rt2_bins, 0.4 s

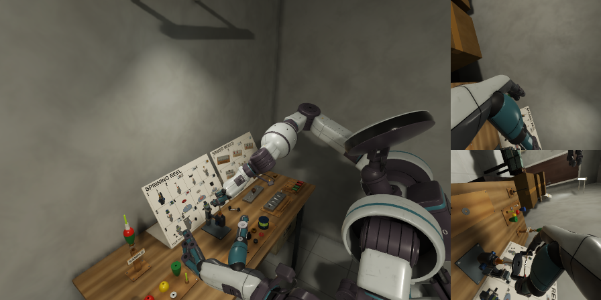R 700 191 204, 71 -2 -71, 2 100 -1, 44, tips 21 16 153, 22 105 155, 9 55 80. L 451 531 409, 68 -72 12, -72 -65 24, 119, tips 21 14 152, 30 -130 154, 6 -130 154. Base. Camera 170 866 817, 54 -73 -41, -81 -58 -3

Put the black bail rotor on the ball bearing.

0 128 128 113 128 128 128 194 128 128 128 128 128 128 128 128 128 128 128 128 128 128 128 0 128 128 128 128 128 128 128 128 128 128 128 128
